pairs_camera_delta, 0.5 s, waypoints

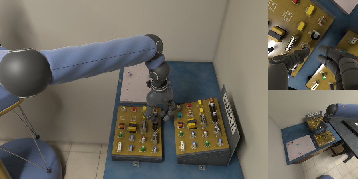R 108 119 1139, 7 71 70, 89 -36 28, 21, tips 0 -21 176, 15 22 178, -15 22 178. Base. Camera 928, 0 -74 -67

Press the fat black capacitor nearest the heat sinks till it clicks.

position x=-12 y=+21 z=+12 rotation rx=+0.1 ry=+0.0 rz=+0.0 grip=+6 thumb thumb_x=+0 thumb_y=-7 thumb_z=+2 index index_x=+0 index_y=+0 index_z=+0 middle middle_x=+0 middle_y=+0 middle_z=+0 | base forward=+0 left=+0 turn_left=+0.0
